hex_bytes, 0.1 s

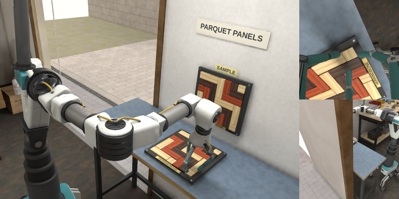R 215 738 834, -6 99 13, -97 -9 24, 47, tips 0 -30 200, 26 15 199, -26 15 200. Base. Camera 797, 2 46 89, 100 -5 0

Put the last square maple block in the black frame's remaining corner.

7A37DF79182D840801BAE800800800800800800800800800800800800
